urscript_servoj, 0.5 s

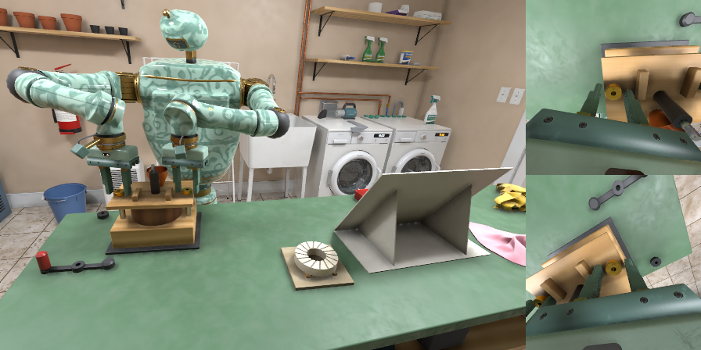R joints 104 37 -100 100 -117 100 46, 497 -171 155, 0 0 -100, -26 -97 0, 40. L joints 87 10 -76 84 122 -125 -79, 494 5 155, 0 0 -100, -26 -97 0, 40. Torso joints 313. Base. Camera 1195 81 493, -90 18 -39, 17 98 6
servoj([1.8194, 0.6537, -1.7400, 1.7409, -2.0467, 1.7522, 0.7951]) # right
rq_move(163) # right
servoj([1.5182, 0.1734, -1.3334, 1.4707, 2.1219, -2.1753, -1.3839]) # left
rq_move(163) # left
set_torso([0.313])
set_base([0.000, 0.000, 0.0000])

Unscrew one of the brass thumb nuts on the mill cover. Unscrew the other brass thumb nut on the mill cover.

servoj([1.7204, 0.6595, -1.6100, 1.7405, -2.1670, 1.8676, 1.8399]) # right
servoj([1.3809, 0.1273, -1.1462, 1.4707, 2.1174, -2.4293, -2.3626]) # left
set_base([0.000, 0.000, 0.0002])
